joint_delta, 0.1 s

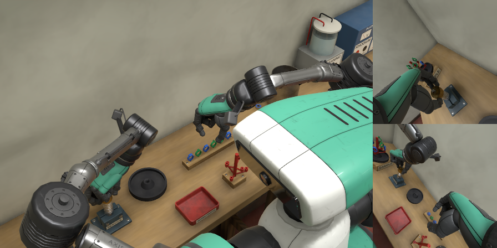R joints 106 48 -67 133 -100 90 -119, 390 -58 237, 1 0 -100, 92 38 0, 17, tips 15 25 124, 15 69 126, 6 44 75, -10 40 66, -21 39 60. L joints -48 143 58 110 90 -103 145, 472 211 122, 0 1 -100, -15 -99 -1, 29, tips 15 -24 124, 24 -67 126, 6 -67 124, -11 -43 56, -22 -42 51. Torso joints 219. Base. Camera -185 446 1020, 57 -43 -70, -60 -80 -1

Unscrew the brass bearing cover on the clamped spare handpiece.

R499499499500499500500499t500500500i499500500m500501500r500500500l500500500 L536413484616367600286505t500502500i500498500m500497500r500500500l501500500 B500500500
